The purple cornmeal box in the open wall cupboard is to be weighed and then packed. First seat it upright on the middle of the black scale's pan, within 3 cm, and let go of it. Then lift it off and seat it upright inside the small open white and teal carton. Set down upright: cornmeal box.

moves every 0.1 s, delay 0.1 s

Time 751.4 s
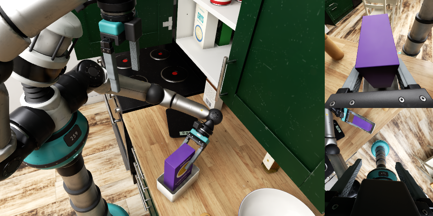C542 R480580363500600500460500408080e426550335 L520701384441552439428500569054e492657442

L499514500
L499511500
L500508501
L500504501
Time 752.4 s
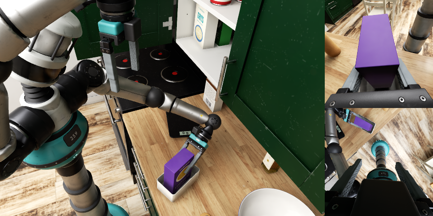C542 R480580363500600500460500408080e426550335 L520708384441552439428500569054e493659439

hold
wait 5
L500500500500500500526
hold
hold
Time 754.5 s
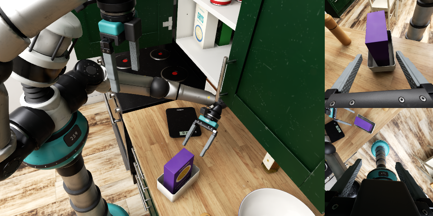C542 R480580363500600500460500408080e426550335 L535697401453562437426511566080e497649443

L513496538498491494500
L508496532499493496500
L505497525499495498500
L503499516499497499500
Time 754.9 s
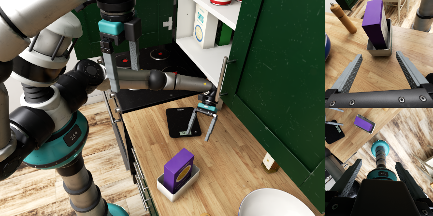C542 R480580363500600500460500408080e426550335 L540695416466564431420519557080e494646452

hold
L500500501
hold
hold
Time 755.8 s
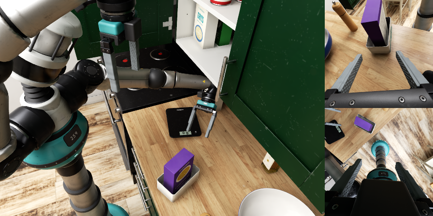C542 R480580363500600500460500408080e426550335 L540695419468564430419519555080e494645453

done
